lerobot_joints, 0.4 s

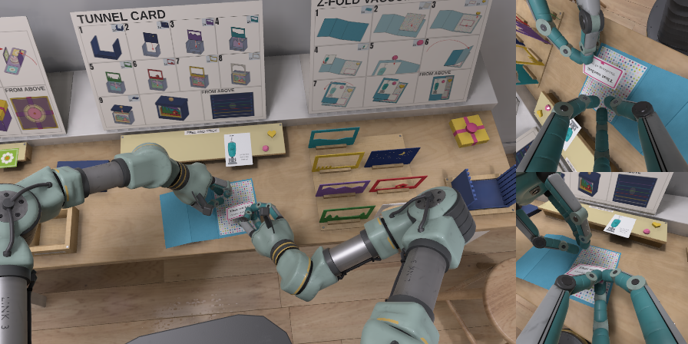R joints 67 45 -125 130 3 -86 -108, 454 -155 57, 81 26 -53, 1 -91 -42, 0, tips 0 -7 146, 6 4 146, -9 2 147. L joints 87 8 -122 77 134 -38 20, 510 -89 59, -7 -53 -85, -82 52 -26, 9, tips 0 12 146, 11 -6 147, -11 -6 146. Torso joints 417. Base. Camera 127 -97 1081, 38 -8 -92, -21 -98 0
{"right_j1.pos": 66.7, "right_j2.pos": 45.3, "right_j3.pos": -124.5, "right_j4.pos": 129.6, "right_j5.pos": 3.2, "right_j6.pos": -85.9, "right_j7.pos": -107.9, "right_grip.pos": 0, "right_thumb_x.pos": 0.0, "right_thumb_y.pos": -7.0, "right_thumb_z.pos": 145.7, "right_index_x.pos": 6.1, "right_index_y.pos": 3.6, "right_index_z.pos": 146.0, "right_middle_x.pos": -9.3, "right_middle_y.pos": 1.9, "right_middle_z.pos": 147.0, "left_j1.pos": 87.1, "left_j2.pos": 8.4, "left_j3.pos": -121.8, "left_j4.pos": 76.7, "left_j5.pos": 133.5, "left_j6.pos": -37.9, "left_j7.pos": 20.2, "left_grip.pos": 6, "left_thumb_x.pos": 0.0, "left_thumb_y.pos": 12.2, "left_thumb_z.pos": 146.4, "left_index_x.pos": 10.9, "left_index_y.pos": -6.3, "left_index_z.pos": 146.7, "left_middle_x.pos": -10.6, "left_middle_y.pos": -6.3, "left_middle_z.pos": 146.5, "t1.pos": 416.5, "forward.pos": 0.0, "left.pos": 0.0, "turn_left.pos": 0.0}

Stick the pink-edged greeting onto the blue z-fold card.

{"right_j1.pos": 66.4, "right_j2.pos": 46.0, "right_j3.pos": -125.3, "right_j4.pos": 129.7, "right_j5.pos": 1.5, "right_j6.pos": -84.9, "right_j7.pos": -107.9, "right_grip.pos": 0, "right_thumb_x.pos": 0.0, "right_thumb_y.pos": -3.1, "right_thumb_z.pos": 144.6, "right_index_x.pos": 1.1, "right_index_y.pos": 0.6, "right_index_z.pos": 143.1, "right_middle_x.pos": -1.1, "right_middle_y.pos": 0.8, "right_middle_z.pos": 143.0, "left_j1.pos": 87.0, "left_j2.pos": 7.7, "left_j3.pos": -122.2, "left_j4.pos": 76.4, "left_j5.pos": 132.6, "left_j6.pos": -36.7, "left_j7.pos": 20.7, "left_grip.pos": 6, "left_thumb_x.pos": 0.0, "left_thumb_y.pos": 12.2, "left_thumb_z.pos": 146.4, "left_index_x.pos": 10.8, "left_index_y.pos": -5.8, "left_index_z.pos": 147.0, "left_middle_x.pos": -10.4, "left_middle_y.pos": -6.3, "left_middle_z.pos": 146.7, "t1.pos": 416.5, "forward.pos": 0.0, "left.pos": -0.1, "turn_left.pos": 0.0}
